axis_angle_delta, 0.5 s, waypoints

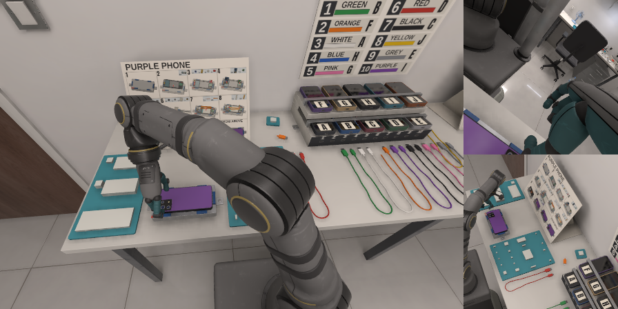R 273 289 117, 5 -9 -99, -100 5 -5, 30, tips 13 10 91, 13 68 91, 6 36 62. Base. Head -5 48. Camera 18 153 555, 67 -6 -74, -9 -100 0

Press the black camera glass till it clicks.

done
